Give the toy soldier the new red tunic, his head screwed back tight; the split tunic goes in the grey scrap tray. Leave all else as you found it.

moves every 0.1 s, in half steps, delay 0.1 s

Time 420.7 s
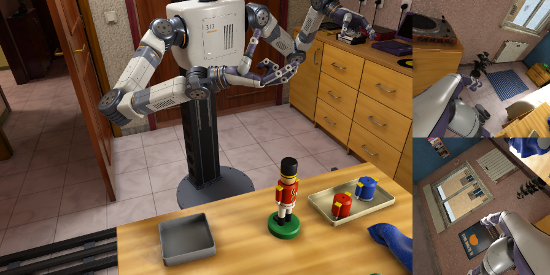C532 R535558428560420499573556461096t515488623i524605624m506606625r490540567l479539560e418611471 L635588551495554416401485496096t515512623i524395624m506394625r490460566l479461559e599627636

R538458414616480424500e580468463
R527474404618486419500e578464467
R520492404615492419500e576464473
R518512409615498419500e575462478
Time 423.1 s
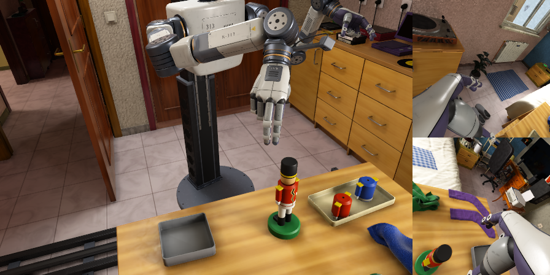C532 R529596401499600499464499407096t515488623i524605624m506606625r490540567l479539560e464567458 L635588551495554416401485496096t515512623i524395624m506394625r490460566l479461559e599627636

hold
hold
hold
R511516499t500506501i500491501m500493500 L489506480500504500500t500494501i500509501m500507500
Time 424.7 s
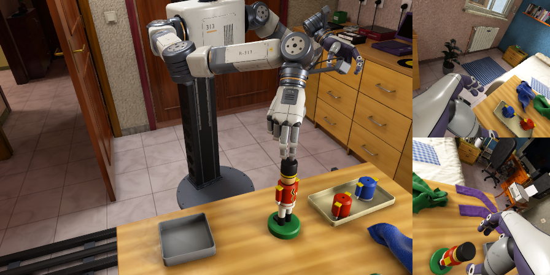C532 R540609400501600500463500407063t515508624i524586626m506586625r490540566l479539559e474574460 L605603501475556421403491524075t515499625i524408626m506408625r490460566l479461559e609627610

L442528402500516497500
L443528403500516497500
L442530402501516496500
L442528402500516494500e473508421
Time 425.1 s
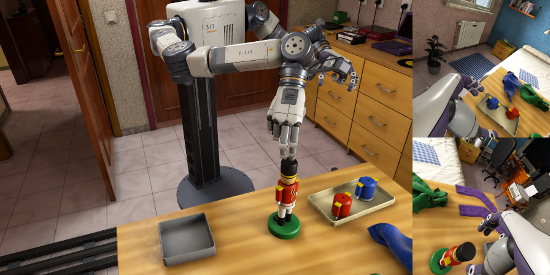C532 R540609400501600500463500407064t515508624i524586626m506586625r490540566l478539560e474574460 L591609479467557425407493536076t515499625i524408626m506408625r490460566l479461559e603632587

L443528403500516497500e473504427
L446530403500516497500e469502428
L446530403500514497500e465500427
L445528402500514497500e465496427
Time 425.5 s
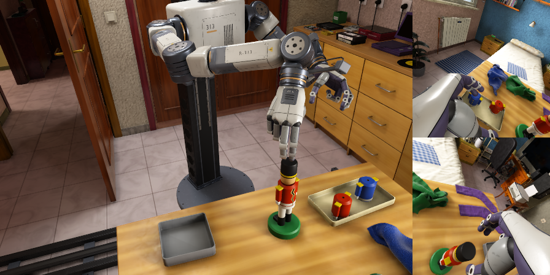C532 R540609400501600500463500407064t515508624i524586626m506586625r490540566l478539560e474574460 L581615461461558429411496546076t515499625i524408626m506408625r490460566l479461559e598633575

L443528403500516497500e464490429
L443528403500516497500e461486429
L445530402500516497500e458482429
L445530402500514497500e457478428
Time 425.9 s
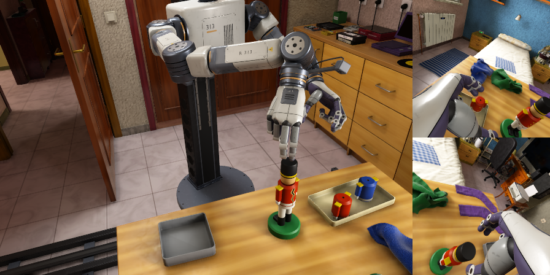C532 R540609400501600500463500407064t515508624i524586626m506586625r490540566l478539560e474573460 L567621439453560435418498557076t515499625i524408626m506408625r490460566l479461559e588630556

L445528402500514497500
L446528406500514497500
L451526410500514497500
L462522430500510497500
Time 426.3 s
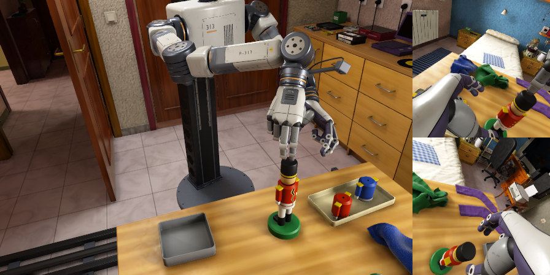C532 R540609400501600500463500407064t515508624i524586626m506586625r490540566l478539560e474574460 L555627419448561440424500565076t515499625i524408626m506408625r490460566l479461559e579624542

L475514452501506498500e482466463
L490508478e497478482
Le502490494
L500502500499500502500
